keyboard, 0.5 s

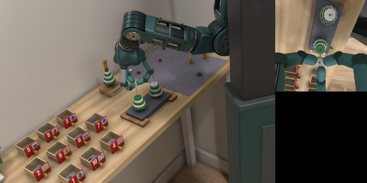R -115 618 962, 0 100 0, 54 1 -84, 15, tips 0 -17 137, 11 7 136, -14 8 137. Base. Camera 1592, -10 55 83, 99 17 0

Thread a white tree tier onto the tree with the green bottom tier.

> d2 f13 w1 x15 thumb 0 1 -1 index 0 0 1
